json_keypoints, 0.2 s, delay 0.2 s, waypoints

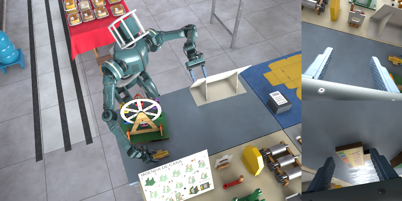R 592 -407 24, 32 55 -77, -87 50 0, 64. L 608 51 424, 65 -34 -68, -46 -89 0, 68. Base. Camera 1177 -888 1631, -46 40 -79, 74 66 -9
{"right": {"points": [554.0, -473.2, 116.7, 629.0, -428.3, 24.3, 556.0, -386.0, 24.0]}, "left": {"points": [529.9, 92.3, 505.3, 588.0, 12.5, 424.1, 628.4, 90.4, 424.0]}, "base": [0.0, 0.0, 0.000]}

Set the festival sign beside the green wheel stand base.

{"right": {"points": [556.8, -468.1, 110.9, 631.4, -424.0, 17.8, 558.5, -381.6, 17.7]}, "left": {"points": [530.7, 92.2, 505.9, 588.1, 12.8, 423.9, 628.6, 90.7, 423.7]}, "base": [0.9, 0.2, 0.000]}
